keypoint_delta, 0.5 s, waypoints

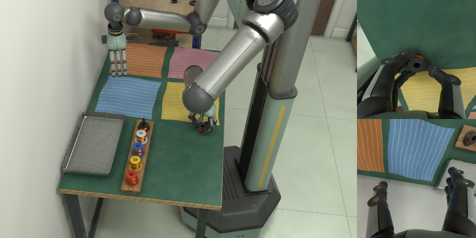R -207 1097 1405, 0 100 0, 17 0 -99, 126, tips 0 -75 145, 23 74 147, 0 74 147, -23 74 147. L 152 1273 1220, 0 100 0, -95 0 31, 32, tips 0 26 145, 23 -9 147, 0 -24 147, -23 -6 145. Base. Camera 1294, 3 71 70, 100 -4 0

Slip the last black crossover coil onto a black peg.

R500500500500500500500500500 L500494500515501495487501504t500492498i500505498m500505498r500502499 B500500500
